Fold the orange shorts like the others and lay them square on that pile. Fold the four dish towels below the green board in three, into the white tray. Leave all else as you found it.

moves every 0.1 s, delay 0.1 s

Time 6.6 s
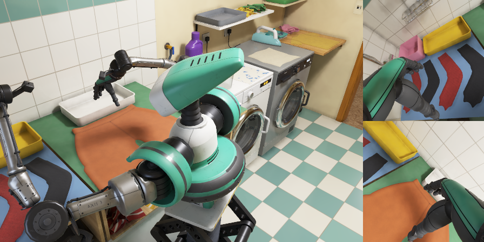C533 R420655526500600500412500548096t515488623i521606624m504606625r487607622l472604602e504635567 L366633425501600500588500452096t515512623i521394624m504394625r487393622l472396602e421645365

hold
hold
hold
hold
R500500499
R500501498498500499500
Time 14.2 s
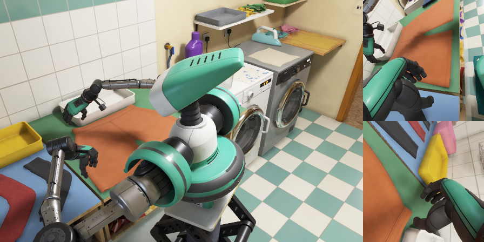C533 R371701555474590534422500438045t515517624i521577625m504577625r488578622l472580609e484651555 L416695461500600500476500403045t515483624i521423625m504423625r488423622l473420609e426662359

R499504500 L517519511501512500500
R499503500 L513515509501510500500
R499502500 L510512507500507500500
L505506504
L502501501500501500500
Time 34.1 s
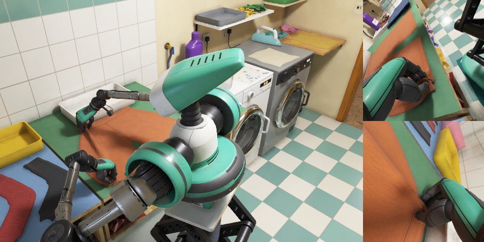C533 R374721568475594524425496434005t515531625i521556626m504548626r488547622l473549609e480664548 L425722474499600503439502421000t518452620i522438627m502443626r487448622l472447609e422677373

Rt507546474i499477488m501486492 L499502500l500501500
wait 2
Rm500484491 Li497530486
R500504501 L500503500
hold
Rt506544474m501483491
hold
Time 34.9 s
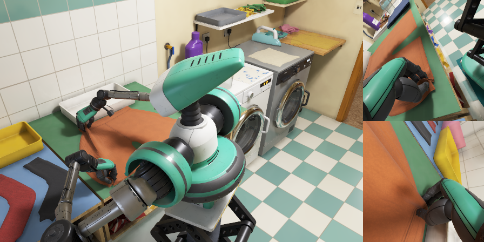C533 R374721568475594524425497434001t515535624i520553624m504550627r488547622l473549609e480664548 L425722474498600503439502421000t519452620i523438627m502443626r487448622l472448609e422677373

hold
hold
Ri500478489
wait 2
Rt506541478i500482491m502487492r499503500l499502501 Lt502473484i497526488m502512494r500499500l500498500
R499504500t502519493i501500499m500505499r499512501l496514503 L499502499t499495497i498509496m502497498r499487502l497487502
Rt500486501i501523502m500526501r498530502l498531503 Lt497527504i499486499m501482499r500475501l498473502
R498504499t500470501i501528502m501534500r500535500l500533500 Lt496540505i499478499m501478500r500472500l500471500
Rt500465500i501531501m502527499r501523499l502523498 L499502500t497544503i499474499m501479500r501481499l502481499
R499504498t501469498i501529498m502516498r502510498l503508498 L498501500t499525500i499478498m501484500r501489499l501487498
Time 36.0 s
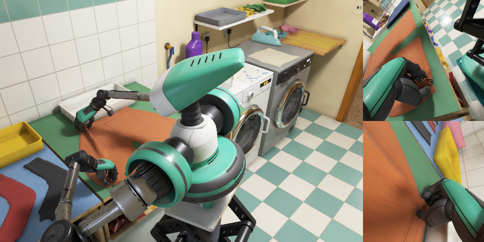C533 R373721568475594524425496434039t514520625i520572626m502577627r486578623l470580612e479664547 L425722473499600503439501421039t515478625i521424626m503425626r487423623l471421611e422677373

Rt502480496i501522497r501506499l502505499 Lt500514499i499485498m501490500r500493499l501493498
R499504499t503487497i501515497l501505499 L499501500t500506499i500496499m500493499l501496499
Rt502494499i500504499m500499500r500503499l500507498 Lt500501500m500495500
R500502499t502518502i500487502m500495500r500496500l499499499 L500501499t500492500i501506501m500501500r500503500l501503500
R500502499t503538499i499477501m500490499l499498499 Lt501480500i500511501m500506500r500505500l500505500
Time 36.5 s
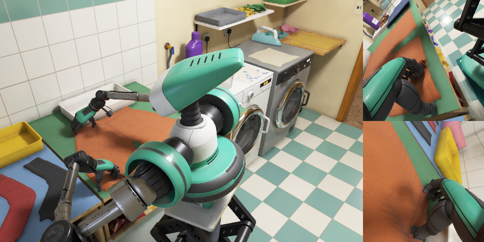C533 R373721567475594524425497434077t514498622i521594623m504587625r488586622l473587610e479664546 L424722473499600503439501421072t515497624i521409624m504412625r487413622l472412609e422677373

R499502499t504552492i499470499m500487498 L499501500t500496500i500505501m500501500r500501500l500500499
R499503499t504539491i500476497m500488498r500495500l500497498 Lm500500501r500497500l500497500
R499503499t502520493i500482496m500487498r500491500l500492499 L498501500t500508501l501498500
R499502499t500500501i501491499m500489500r500486500l500487500 L498502499t500507501r500498500l500499500
Rt499490504i500496500m500493500r500485500l500485500 Lt500503500i500499500m499499500
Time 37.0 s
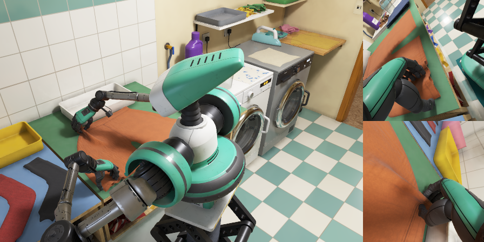C533 R372721566475594524425497434006t517545617i520564623m504568623r488576622l473578609e478664546 L424722473499600503439502421062t515492624i521415625m504415625r487414622l473413609e422677373

R500502499t499489504i501498501m500497501r500488500l500488500 L499502499m499499500
R499503499t499491504m500498501r500491500l500491500 Lt500502500l500499500
Rt499493502i500501501m500499501 L499501499t500502500
R500503499t499495502
R499503499r500498499l500498500 L498501500
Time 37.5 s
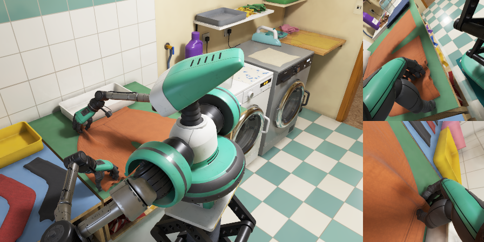C533 R372721566475594524425496434013t515533623i521561624m504563624r488560622l472562609e478664545 L424722472499600503439502421065t515493624i521414625m504414625r487414622l472411609e423677372

R499502499t500496501 L498502500i500501501
R499502498i501502502m500499501 Lt501500500
Rr500499500l500499500 L498501499t500499500
R499503499
Rm500499500r500498500l500499500
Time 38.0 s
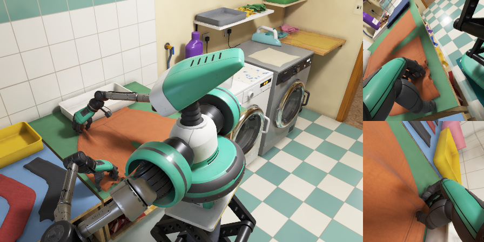C533 R372721565475594524425497434016t515530623i521560625m504562625r488558621l472560609e477664545 L423722472499600503439502421065t515493624i521413626m504413625r487414622l472412609e423677372

Rl500499500 Lt500499500i501502499
Ri500502501 Li501503499m501501500
Rt500500501
Lt500499500i500502500
Rm500499500l500499500 Lt500499500m500501500
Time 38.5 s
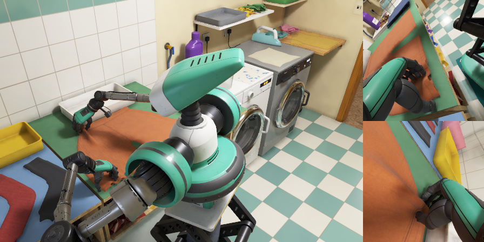C533 R371721565475594524425496434016t515529624i520559625m504561625r488557621l472559609e477664545 L423722472499600503439502421063t515493624i522415625m504414625r487414622l472412609e423677372

Rt500501500i500502501r500499500
R500502500t501500500r500500501 Lt500495500i499506500m500505500r500504500l500505500
R500500500t500496500i501507501m500505500r499506501l500506501 L499499500t500490500m500510500r500510500l500510500
R500498499t500491500i501513500m500512500r500514501l500515501 L499497500t500489500m500505500r500510500l500505500
R500496499t500489500i501515500m500514500r500517500 L499495500t500496500i500505500m500505500r500505500l500504500
R501495500t500491500i500512500 L500495500t500497500i500504500m500503500r500502500l500502500
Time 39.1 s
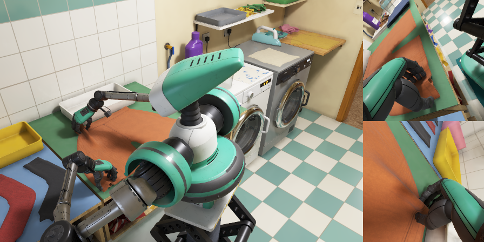C533 R371720565476594524425497434033t515523624i521570625m504571625r488568622l472570610e478664546 L423721472499600503439501421047t515483624i521421625m504421625r487423622l472419609e422676372

R501494500i500506500r500508499l501508499 L500495499t501489498i500507499m500505499r500504500l500506500
R501494500t500498500i500501500 L500495499t502470492i500515497m500509498r500505500l500506500
R500494499 L499495499t499500500i500500501m499500500r500501500l500501500
R500494499 L499495499t499509502i500496501m500498501r500498500l500498500
R500494499 L499495499
